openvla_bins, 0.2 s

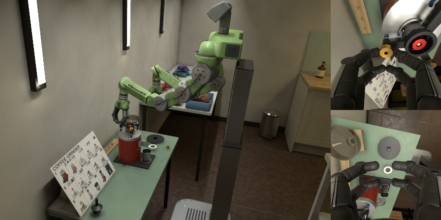R -76 -48 2087, -7 92 40, 100 8 -2, 20, tips 19 -18 131, 18 18 130, -18 18 130, -18 -18 130. L -301 79 1819, -17 97 16, 91 22 -35, 20, tips 19 18 147, 18 -18 147, -18 -7 143, -18 8 143. Base. Camera 1811, 7 -92 -40

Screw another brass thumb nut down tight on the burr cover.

128 128 128 128 128 128 41 128 128 128 128 128 128 128 128 128 128 128 128 124 127 132 122 213 163 8 128 127 127 128 132 126 128 130 126 128 124 126 128 128 128
